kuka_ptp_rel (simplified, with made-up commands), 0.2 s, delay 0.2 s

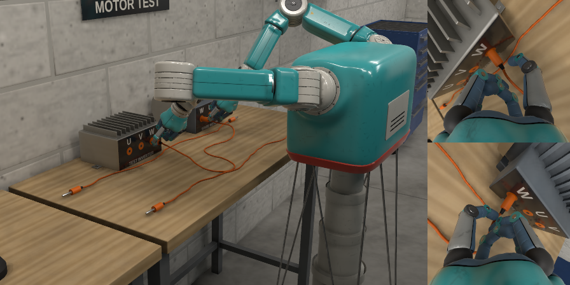R joints 121 20 -124 100 65 -45 -150, 524 -24 58, 62 4 -79, 4 -100 -1, 26, tips 0 -10 113, -12 0 96, 0 30 123, 17 0 76. L joints 81 70 -87 121 -128 64 -5, 511 270 63, 56 2 -83, 6 -100 1, 46, tips 0 30 124, -12 0 97, 0 -30 123, 17 0 76. Torso joints 424. Base. Camera -494 1421 600, 54 -77 -34, -82 -58 1

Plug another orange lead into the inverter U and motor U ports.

R: PTP_REL {A1 1.00, A2 2.20, A3 1.60, A4 3.27, A5 4.68, A6 -2.18, A7 4.28}
R: GRIP(27.4)
R: SET_thumb({thumb_x 0.0, thumb_y -1.3, thumb_z 1.6})
L: PTP_REL {A1 1.18, A2 2.45, A3 0.96, A4 0.53, A5 2.88, A6 4.10, A7 2.54}
L: GRIP(46.5)
